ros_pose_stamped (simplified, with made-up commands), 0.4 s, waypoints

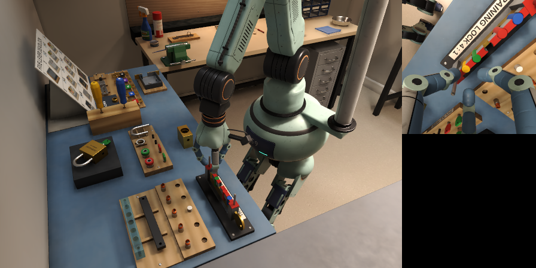R 367 90 107, 0 0 -100, 100 -3 0, 27, tips 0 -21 147, 19 11 147, -18 10 147. Base. Camera 757 540 684, -48 -62 -62, -79 62 -1
pose: {position: {x: 0.3671, y: 0.0901, z: 0.1067}, orientation: {x: 0.718, y: 0.696, z: -0.002, w: 0.002}}
gripper: {position: 0.0269}
thumb: {thumb_x: 0.0000, thumb_y: -0.0214, thumb_z: 0.1468}
index: {index_x: 0.0187, index_y: 0.0109, index_z: 0.1466}
middle: {middle_x: -0.0185, middle_y: 0.0105, middle_z: 0.1469}
base: {forward: 0.0000, left: 0.0000, turn_left: 0.000}

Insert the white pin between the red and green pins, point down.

pose: {position: {x: 0.4328, y: 0.1099, z: 0.1119}, orientation: {x: 0.767, y: 0.642, z: -0.001, w: 0.002}}
gripper: {position: 0.0280}
thumb: {thumb_x: 0.0000, thumb_y: -0.0218, thumb_z: 0.1471}
index: {index_x: 0.0194, index_y: 0.0112, index_z: 0.1467}
middle: {middle_x: -0.0192, middle_y: 0.0108, middle_z: 0.1471}
base: {forward: 0.0001, left: 0.0000, turn_left: 0.000}
